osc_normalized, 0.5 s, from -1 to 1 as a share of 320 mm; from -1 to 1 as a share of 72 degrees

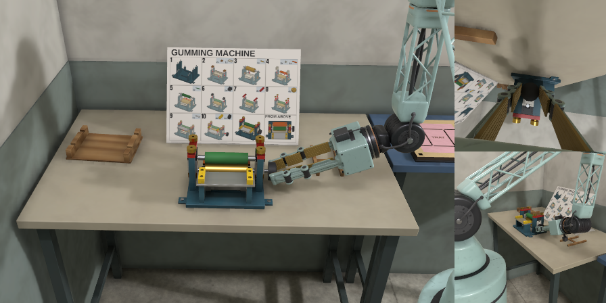R 341 -547 878, 93 0 -38, 0 100 0, 50. Base. Camera 468 509 1627, 1 -84 -55, -100 -2 1

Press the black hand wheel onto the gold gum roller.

[0.008, 0.001, 0.000, 0.000, 0.000, 0.000, 0.28, -0.001, 0.000, -0.001]
